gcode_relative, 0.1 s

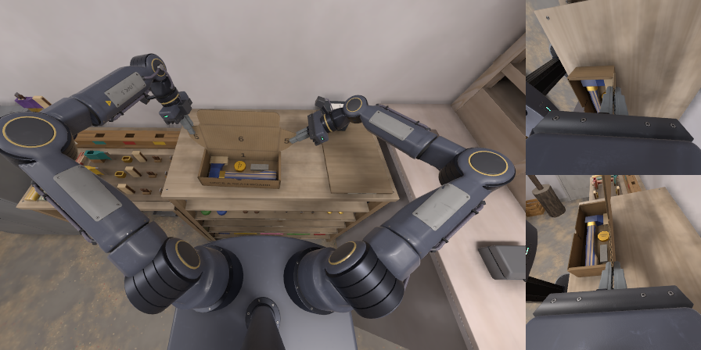R 515 -103 144, 0 79 -62, 100 -4 -5, 2. L 535 269 163, -10 -25 -96, 98 -20 -5, 2. Base. Head 1 60. Camera 41 1 693, 50 1 -87, 2 -100 0

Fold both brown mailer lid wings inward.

T1 G91 G1 X-2.3 Y1.0 Z-0.1 A0.0 B0.0 C-2.5 S0.2
T2 G91 G1 X-2.1 Y0.1 Z-0.1 A0.0 B0.0 C3.0 S0.2
